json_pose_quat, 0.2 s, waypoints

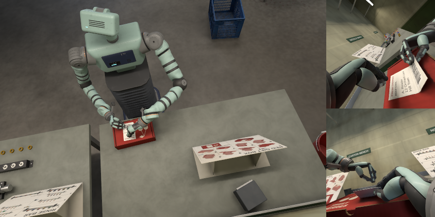R 447 -81 890, 52 83 -21, 75 -33 57, 0, tips 12 31 103, 16 38 104, 5 42 104. L 525 -42 914, 15 -39 -91, -32 85 -42, 0, tips 10 -38 101, 20 -40 105, 3 -42 106. Base. Camera 987 169 2096, -44 1 -90, 22 97 -9
{"right": {"position": [0.447, -0.081, 0.890], "rotation": [0.120, -0.533, -0.565, -0.618], "gripper": 0.000, "thumb": [0.012, 0.031, 0.103], "index": [0.016, 0.038, 0.104], "middle": [0.005, 0.042, 0.104]}, "left": {"position": [0.525, -0.042, 0.914], "rotation": [0.038, -0.173, 0.961, -0.212], "gripper": 0.000, "thumb": [0.010, -0.038, 0.101], "index": [0.020, -0.040, 0.105], "middle": [0.003, -0.042, 0.106]}, "base": [0.000, 0.000, 0.000]}

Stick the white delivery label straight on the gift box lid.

{"right": {"position": [0.448, -0.081, 0.887], "rotation": [0.116, -0.529, -0.566, -0.622], "thumb": [0.016, 0.045, 0.098], "index": [0.016, 0.027, 0.099], "middle": [0.004, 0.036, 0.100]}, "left": {"position": [0.523, -0.048, 0.911], "rotation": [0.036, -0.178, 0.960, -0.214], "thumb": [0.011, -0.037, 0.102], "index": [0.021, -0.041, 0.105], "middle": [0.003, -0.040, 0.105]}, "base": [0.000, 0.000, -0.001]}
